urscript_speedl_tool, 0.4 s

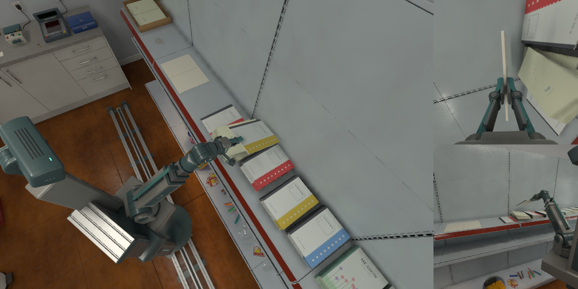R 118 850 471, 77 39 50, -33 92 -21, 4. Base. Camera 1115, 1 89 46, 100 -1 0

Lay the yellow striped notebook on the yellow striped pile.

speedl(in_tool([0.286, 0.035, 0.006, 0.06, -0.01, 0.02]), a=5)
rq_move(254)
set_base([0.000, 0.000, 0.000])
